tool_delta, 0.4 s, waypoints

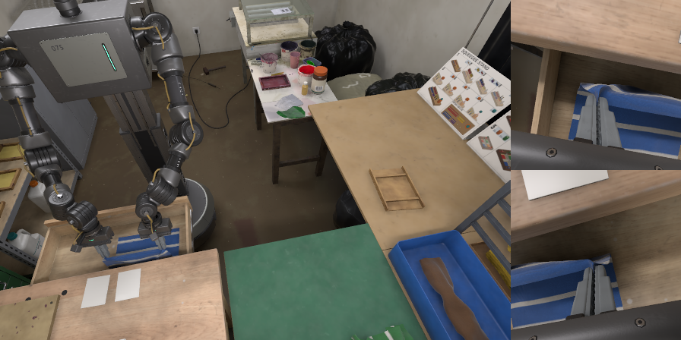R -619 1004 417, 5 95 -30, -99 1 -15, 2. L -403 1003 448, 4 95 -30, -99 -1 -15, 2. Base. Camera 1864, -3 77 63, 100 4 0

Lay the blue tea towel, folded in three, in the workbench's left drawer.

R394502517499489500498 L394497516500490500498 B500500500
